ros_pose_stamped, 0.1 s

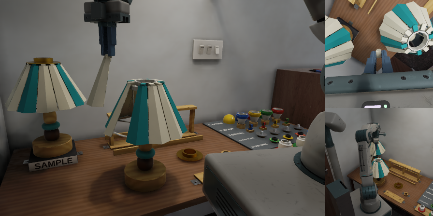R 432 401 1143, 0 1 -100, -56 -83 -1, 11. Base. Camera -206 389 1157, 94 -21 -26, -21 -98 2
pose: {position: {x: 0.4318, y: 0.4014, z: 1.1429}, orientation: {x: -0.956, y: 0.295, z: 0.002, w: 0.004}}
gripper: {position: 0.0110}
base: {forward: 0.0000, left: 0.0000, turn_left: 0.000}

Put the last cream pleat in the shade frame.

pose: {position: {x: 0.3773, y: 0.3833, z: 1.1378}, orientation: {x: -0.936, y: 0.353, z: 0.004, w: 0.000}}
gripper: {position: 0.0083}
